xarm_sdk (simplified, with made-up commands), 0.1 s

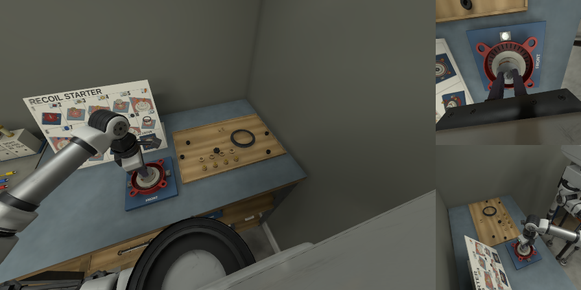R 600 134 90, 1 -1 -100, -99 -13 -1, 19. Base. Camera 243 -25 571, 61 -21 -76, -32 -95 0
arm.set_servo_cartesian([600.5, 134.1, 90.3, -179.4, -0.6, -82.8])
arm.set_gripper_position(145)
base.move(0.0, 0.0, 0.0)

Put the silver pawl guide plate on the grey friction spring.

arm.set_servo_cartesian([600.5, 134.1, 89.3, -179.5, -0.5, -82.8])
arm.set_gripper_position(261)
base.move(0.1, 0.0, 0.0)
